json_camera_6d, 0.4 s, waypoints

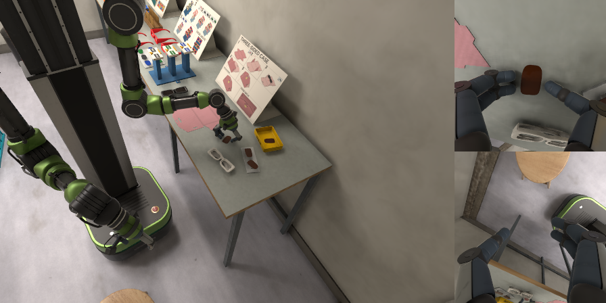R -284 290 843, 2 64 77, -95 -24 22, 67, tips 0 -43 145, 12 42 146, -12 41 146. L -3 -58 1297, -8 64 76, 87 42 -26, 41, tips 0 30 128, 12 -29 131, -12 -29 130. Base. Camera 949, 8 -64 -76
{"right": {"position": [-0.284, 0.290, 0.843], "rotation": [-0.325, 0.730, -0.602, -0.946, -0.235, 0.225], "gripper": 0.067, "thumb": [0.000, -0.043, 0.145], "index": [0.012, 0.042, 0.146], "middle": [-0.012, 0.041, 0.146]}, "left": {"position": [-0.003, -0.058, 1.297], "rotation": [0.492, -0.640, 0.590, 0.867, 0.423, -0.264], "gripper": 0.041, "thumb": [0.000, 0.030, 0.128], "index": [0.012, -0.029, 0.131], "middle": [-0.012, -0.029, 0.130]}, "base": [0.000, 0.000, 0.000]}

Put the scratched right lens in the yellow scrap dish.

{"right": {"position": [-0.283, 0.290, 0.843], "rotation": [-0.325, 0.730, -0.602, -0.946, -0.236, 0.225], "gripper": 0.068, "thumb": [0.000, -0.044, 0.145], "index": [0.012, 0.042, 0.146], "middle": [-0.012, 0.042, 0.146]}, "left": {"position": [-0.003, -0.057, 1.299], "rotation": [0.491, -0.640, 0.591, 0.867, 0.425, -0.260], "gripper": 0.032, "thumb": [0.000, 0.026, 0.130], "index": [0.012, -0.024, 0.131], "middle": [-0.012, -0.024, 0.130]}, "base": [0.000, 0.000, 0.000]}
